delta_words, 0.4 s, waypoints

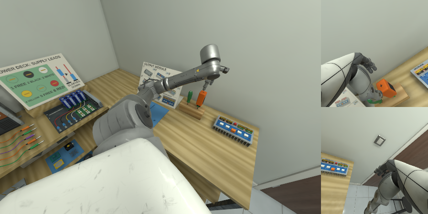R 471 254 105, 0 100 0, 89 0 46, 104, tips 9 -10 133, 25 112 135, 7 113 135, -11 113 131. L 295 379 572, 0 100 1, -60 0 -80, 63, tips 12 -11 134, 26 -91 136, 7 -90 135, -11 -44 72. Base. Head 63 45. Camera 660, 0 70 71, 100 0 0

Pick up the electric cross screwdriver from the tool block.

R right 2 down 1 tipaway 0 L left 9 down 16 away 6 tipaway 0 close 1t500500500i500500500m500499500r500500500 B500500500
